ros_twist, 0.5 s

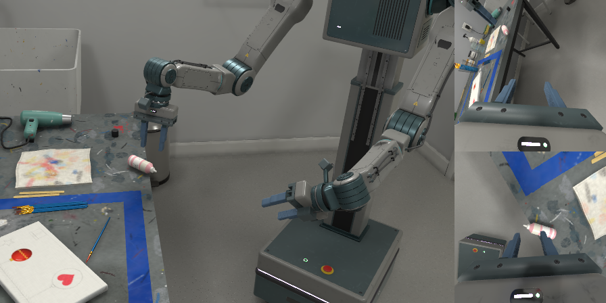R 691 -384 858, 13 -2 -99, 34 -94 7, 42. L 695 13 813, 7 -82 -56, -57 43 -70, 60. Camera 1645 415 1525, -76 -44 -48, -54 84 7

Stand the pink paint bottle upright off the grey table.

right_twist: {linear: {x: 0.004, y: -0.013, z: -0.093}, angular: {x: -0.84, y: 0.71, z: 1.10}}
right_gripper: {position: 0.060}
left_twist: {linear: {x: 0.000, y: -0.001, z: 0.000}, angular: {x: 0.00, y: 0.00, z: 0.00}}
left_gripper: {position: 0.060}
